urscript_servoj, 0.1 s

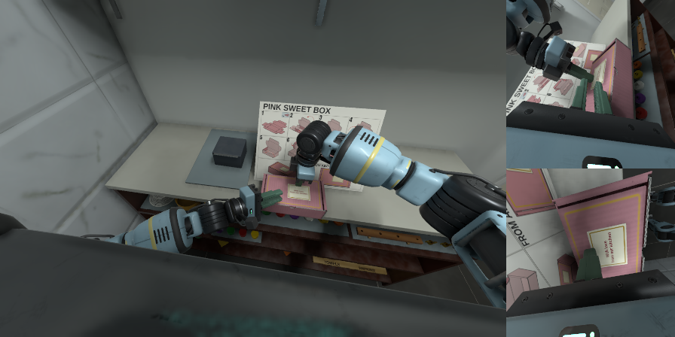R joints 83 20 -81 80 69 -88 -31, 517 -92 912, 4 0 -100, -100 1 -4, 0. L joints 37 34 -61 111 9 -12 136, 433 -19 939, 56 -82 -14, -33 -6 -94, 14. Torso joints 497. Base. Head 9 49. Camera 118 12 1419, 65 10 -75, 15 -99 0
servoj([1.4430, 0.3519, -1.4052, 1.4041, 1.2094, -1.5417, -0.5349]) # right
rq_move(255) # right
servoj([0.6468, 0.5849, -1.0699, 1.9353, 0.1525, -0.2138, 2.3786]) # left
rq_move(222) # left
set_torso([0.497])
set_base([0.000, 0.000, 0.0000])
set_head([0.1511, 0.8498])

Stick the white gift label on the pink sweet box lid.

servoj([1.4404, 0.3514, -1.4074, 1.4006, 1.2065, -1.5372, -0.5365]) # right
servoj([0.6412, 0.6080, -1.0629, 1.9655, 0.1586, -0.2196, 2.3797]) # left
set_base([0.000, 0.000, 0.0001])
